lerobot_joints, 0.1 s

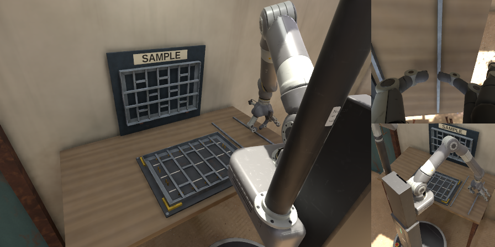R joints 3 48 -24 103 18 38 24, 568 -217 48, 1 -6 -100, 23 -97 6, 18, tips 0 -22 158, 30 125 157, 0 20 160, -30 125 157. Torso joints 809. Base. Camera -283 420 680, 82 -20 -53, -21 -98 3
{"j1.pos": 3.0, "j2.pos": 48.3, "j3.pos": -23.8, "j4.pos": 102.8, "j5.pos": 17.7, "j6.pos": 38.1, "j7.pos": 24.3, "grip.pos": 12, "thumb_x.pos": 0.0, "thumb_y.pos": -22.1, "thumb_z.pos": 158.1, "index_x.pos": 30.3, "index_y.pos": 124.7, "index_z.pos": 156.8, "middle_x.pos": 0.0, "middle_y.pos": 19.6, "middle_z.pos": 160.0, "ring_x.pos": -30.3, "ring_y.pos": 124.7, "ring_z.pos": 156.8, "t1.pos": 808.8, "forward.pos": 0.0, "left.pos": 0.0, "turn_left.pos": 0.0}

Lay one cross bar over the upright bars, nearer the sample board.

{"j1.pos": 6.3, "j2.pos": 50.5, "j3.pos": -22.1, "j4.pos": 99.5, "j5.pos": 16.7, "j6.pos": 38.7, "j7.pos": 20.1, "grip.pos": 12, "thumb_x.pos": 0.0, "thumb_y.pos": -21.7, "thumb_z.pos": 157.4, "index_x.pos": 30.3, "index_y.pos": 124.6, "index_z.pos": 156.9, "middle_x.pos": 0.0, "middle_y.pos": 19.7, "middle_z.pos": 160.0, "ring_x.pos": -30.3, "ring_y.pos": 124.8, "ring_z.pos": 156.7, "t1.pos": 808.8, "forward.pos": 0.0, "left.pos": 0.0, "turn_left.pos": 0.0}
